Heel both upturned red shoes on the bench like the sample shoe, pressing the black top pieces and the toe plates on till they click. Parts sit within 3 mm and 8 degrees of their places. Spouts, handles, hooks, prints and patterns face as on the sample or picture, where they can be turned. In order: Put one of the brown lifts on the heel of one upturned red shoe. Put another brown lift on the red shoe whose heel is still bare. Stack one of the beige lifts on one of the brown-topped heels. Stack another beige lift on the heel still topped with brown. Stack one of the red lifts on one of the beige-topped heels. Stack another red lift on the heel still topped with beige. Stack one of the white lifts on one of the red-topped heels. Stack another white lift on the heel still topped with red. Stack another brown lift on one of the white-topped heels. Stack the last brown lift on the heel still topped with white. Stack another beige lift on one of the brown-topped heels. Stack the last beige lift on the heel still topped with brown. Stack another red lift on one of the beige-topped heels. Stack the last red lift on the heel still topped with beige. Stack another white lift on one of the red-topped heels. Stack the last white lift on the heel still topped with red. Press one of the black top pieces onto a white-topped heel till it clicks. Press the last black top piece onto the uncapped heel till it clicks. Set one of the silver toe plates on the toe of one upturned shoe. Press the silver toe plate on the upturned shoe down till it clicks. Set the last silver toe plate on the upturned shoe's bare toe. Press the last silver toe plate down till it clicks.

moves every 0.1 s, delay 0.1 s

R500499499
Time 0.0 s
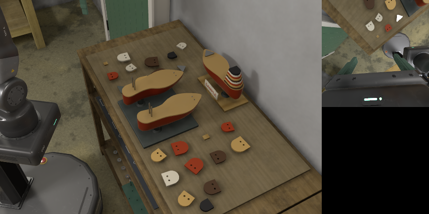C550 R434694545500600500485500401110e379613474

R501499493
R504499485
R509498471
R513498456
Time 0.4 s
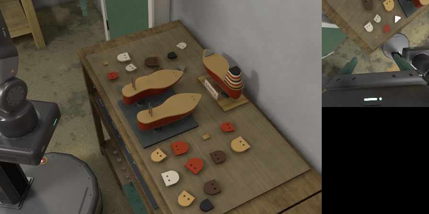C550 R435694541500600500485500401110e378613472

R516498445
R518498441
R518499440
R518499440
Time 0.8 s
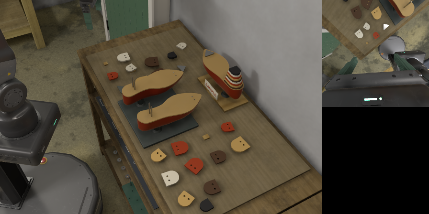C550 R443694518500600500485500401110e374611462

R518499440
R519499440
R519499440
R519499440
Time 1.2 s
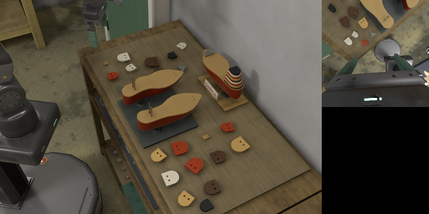C550 R450693493500600501485501401110e370611455

R518499440
R518499440
R519499440
R519499440
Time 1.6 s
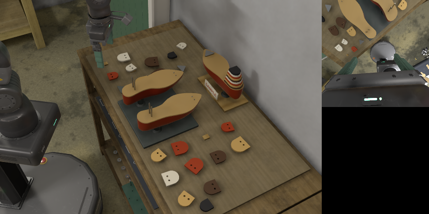C550 R458693467500600501485501401110e369611454

R518498443
R516498448
R513498460
R508499474
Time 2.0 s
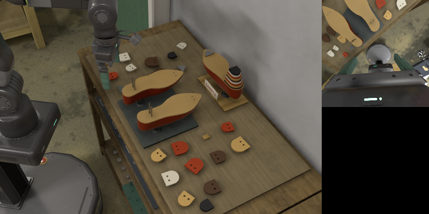C550 R466693444500600501485501401110e376611455

R504499487
R502499495
hold
hold
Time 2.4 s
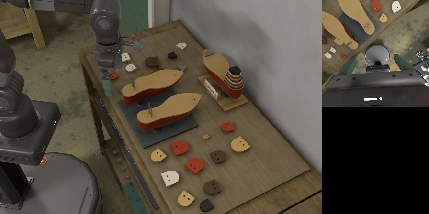C550 R467692439500600500485500401110e379611454

hold
B500500501
B502498508
B505495520
B509492534
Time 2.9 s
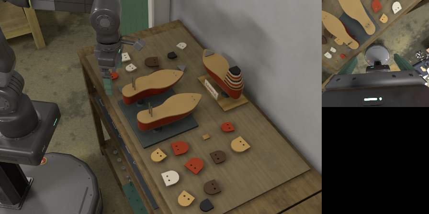C550 R468692440500600500487500401110e379611454

R500500499 B512489546
B514486556
B516484565
B519483571
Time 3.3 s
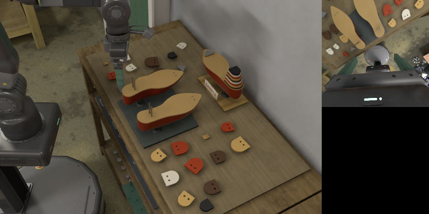C550 R474692451500600500501500400110e383611452

B520483575
B520482576
B519483574
B518484570
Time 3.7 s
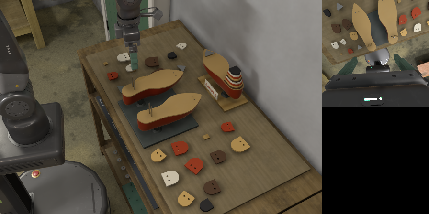C550 R480692470500600500524500403110e391611451

B516485563
B514487555
B511489544
B508492532
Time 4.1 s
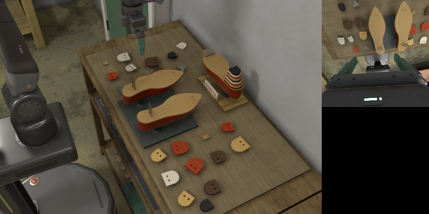C550 R481692486500600500541500409110e398611451

B505496518
hold
hold
hold
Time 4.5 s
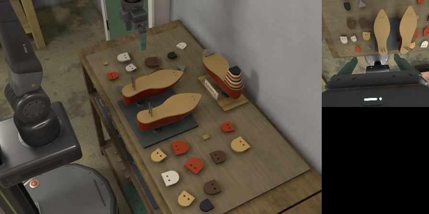C550 R481692490500600500545500411110e400611451

hold
hold
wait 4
R500503500
R500512500
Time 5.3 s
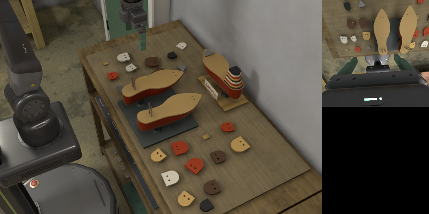C550 R481692490500600500545500411110e400611451

R501524503500501500500
R502537511500502500500
R505543520500503500460
R508542529500505500460
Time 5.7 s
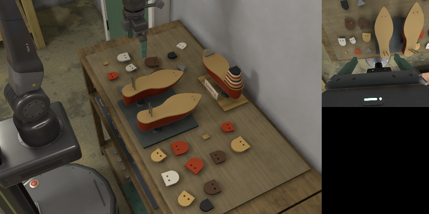C550 R482705493500600500543500410110e403612454

R510538536500507500460
R511534540501507500468
R511531541501507499500
R511529542501507499500
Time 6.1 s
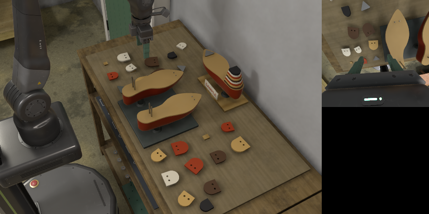C550 R486721509500600500534500406070e416616466

R511529543500508500500
R512530542500508500500
R511533540501507500500
R510535537501507500500
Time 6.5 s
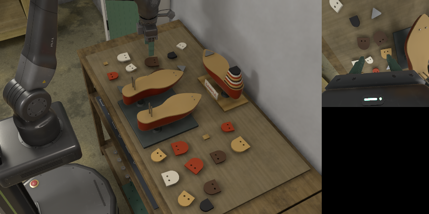C550 R491734527500600499523499403066e426624482

R508538532501506499500
R506542523501504499500
R504539514
R502529506500501500500
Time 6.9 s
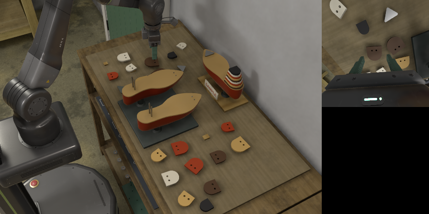C550 R495752540500600500516500401066e435634495

R500517501
R499507498
hold
hold
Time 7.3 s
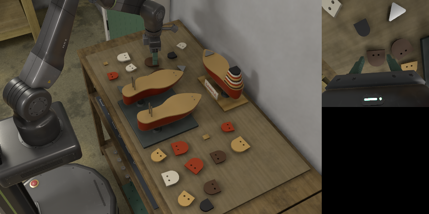C550 R495759541500600499515499401066e438639500

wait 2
R500501499
R499505499501500500500
R499508498
R498510498500501500500
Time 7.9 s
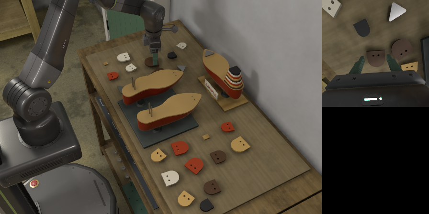C550 R495760541500600500515500401066e439639500

R499510498
R499507498
R499503498500500500481
hold
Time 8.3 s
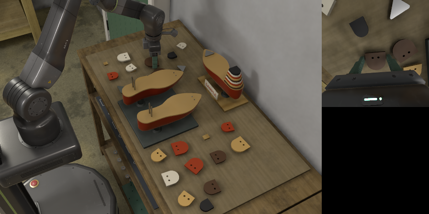C550 R495764540500600500514500401066e440641501

hold
hold
hold
hold
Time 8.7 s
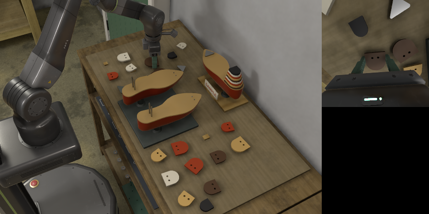C550 R495764540500600500514500401058e440641502

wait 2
R500490499
R500479497
R499465490501499500500
R499454481500498500500
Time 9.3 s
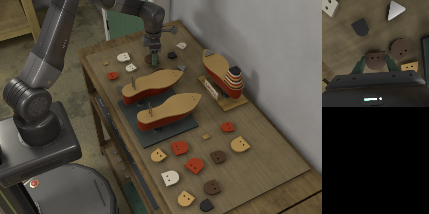C550 R495758540500600500515500401058e439639500

R499451468500497500500
R499456458500496500500
R499463451500496500500
R498467447499495500500
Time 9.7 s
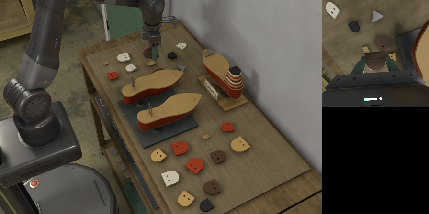C550 R495739525500600501520501402058e432628486

R498471445499495500500
R498473444499495500500
R499475443500494500500
R499478442500494500500
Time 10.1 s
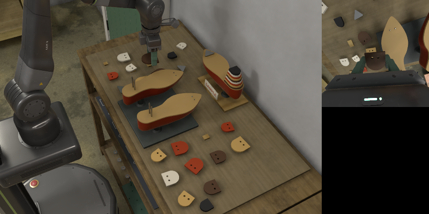C550 R494726502500600501527501404058e424619470

R498481440499495500500
R498485440499495500500
R498489439499494500500
R499493438499494500500
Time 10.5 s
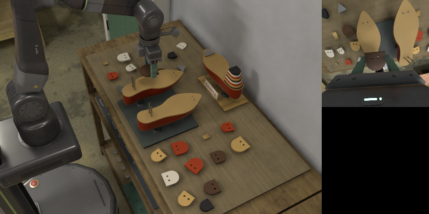C550 R494719476500600501535501406058e416615458

R499497438499494500500
R499500441499494500500
R499504450499495500500
R499509462499497500500
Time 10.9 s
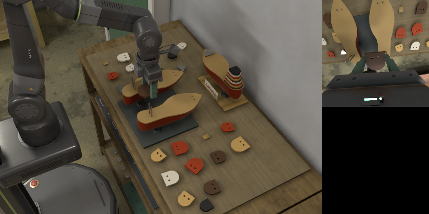C550 R493718451500600501543501410058e413613450

R500513478499498500500
R500514492
R500509499
hold
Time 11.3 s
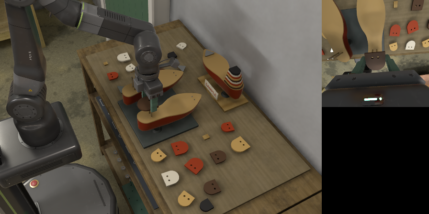C550 R493723443500600500545500411058e416614448

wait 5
R498499500
hold
hold
hold
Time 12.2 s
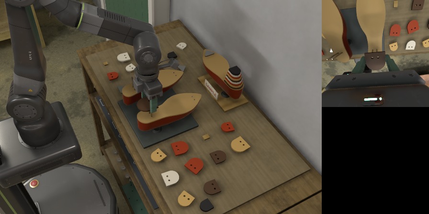C550 R493723443500600500545500411058e416614448

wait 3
R500501501
R500502502
R499504502
R499505501
R499505500
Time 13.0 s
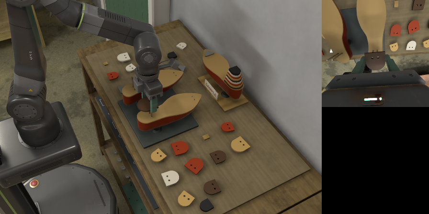C550 R493724443500600500545500411058e417614448

R499504500
R499503500
hold
hold
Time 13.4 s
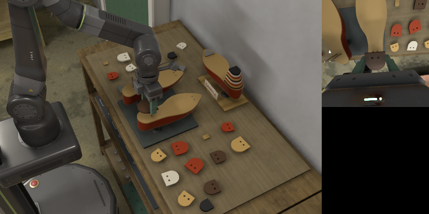C550 R493726443500600500545500411058e418614449

hold
R499506500
R499516500
R500523501
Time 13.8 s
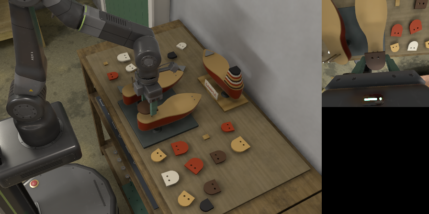C550 R493728443500600500545500411058e418614449

R500525501
R499520500
R499512500500500500511
hold
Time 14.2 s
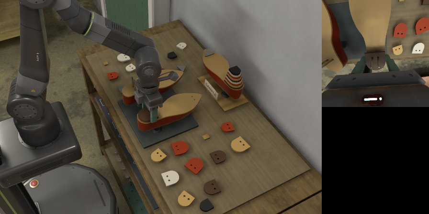C550 R493738443500600500545500411058e425616450

hold
R499500500
hold
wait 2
R500492500
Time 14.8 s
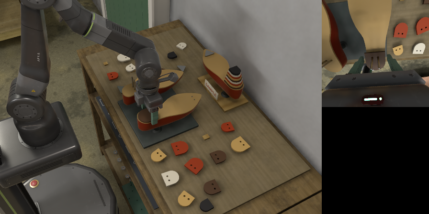C550 R493739443500600500545500411069e426617450

R500482500
R499467502
R499455505500502500507
R501457512500506500500
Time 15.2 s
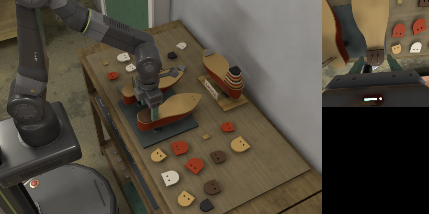C550 R493731443500600500545500411069e421615449

R502470520500509500500
R503486530500513500500
R504498537500516500500
R505506541500518500500
